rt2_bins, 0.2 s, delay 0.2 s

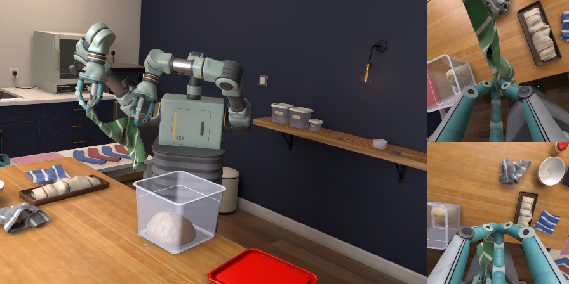R 505 -335 1287, 13 -13 -98, -88 -47 -5, 0, tips 0 -9 145, 4 1 143, -6 6 144. L 365 -193 1222, 33 -22 -92, -54 -84 0, 1, tips 0 8 149, 5 -6 147, -5 -7 148. Base. Camera 1942 76 1579, -97 1 -25, -1 100 9

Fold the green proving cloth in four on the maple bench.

0 127 129 125 125 132 155 255 128 128 128 128 128 128 128 128 128 125 130 132 131 133 126 238 128 128 128 128 128 128 128 128 128 128 128 128
